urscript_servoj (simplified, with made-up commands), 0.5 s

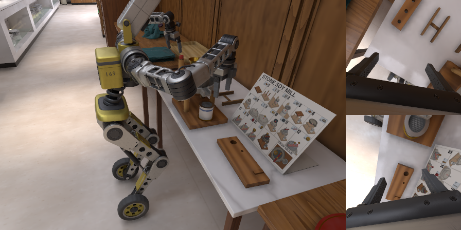R joints 120 74 -99 106 -76 106 -86, 380 -366 253, 0 1 -100, 87 49 1, 83. L joints 135 69 -115 123 -82 92 70, 385 301 252, 24 9 -97, 34 -94 0, 110. Torso joints 317. Base. Camera -108 -1144 697, 27 80 -54, 95 -31 1
right: servoj([2.0901, 1.2951, -1.7363, 1.8529, -1.3284, 1.8447, -1.5038])
right: rq_move(62)
left: servoj([2.3635, 1.2084, -2.0125, 2.1398, -1.4274, 1.6023, 1.2236])
left: rq_move(1)
set_torso([0.317])
set_base([0.000, 0.000, 0.0000])

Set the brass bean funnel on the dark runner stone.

right: servoj([2.0876, 1.3005, -1.7361, 1.8477, -1.3384, 1.8477, -1.5163])
left: servoj([2.3635, 1.2072, -2.0124, 2.1400, -1.4274, 1.6028, 1.2245])
set_base([0.000, 0.000, 0.0003])
